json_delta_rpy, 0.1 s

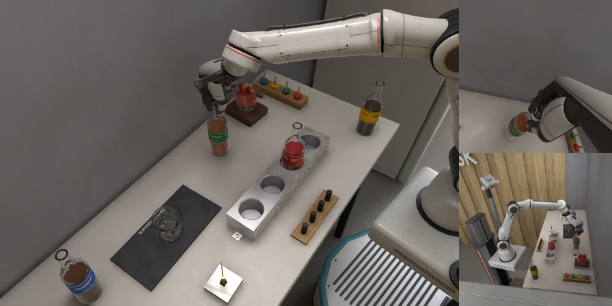R 686 282 199, 0 -1 -100, 96 -28 0, 17, tips 21 47 176, 34 85 178, 9 85 178, -14 57 87, -30 57 78. Base. Camera 54 809 916, 50 -45 -74, -69 -72 -3

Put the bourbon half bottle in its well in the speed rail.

{"arm": {"position": {"x": -9.4, "y": 4.4, "z": 14.1}, "grip": 0.01, "thumb": {"thumb_x": -0.1, "thumb_y": 1.5, "thumb_z": -0.5}, "index": {"index_x": 0.0, "index_y": -1.1, "index_z": 0.0}, "ring": {"ring_x": 0.5, "ring_y": 0.5, "ring_z": -1.3}, "little": {"little_x": 0.0, "little_y": 0.3, "little_z": -1.1}}}
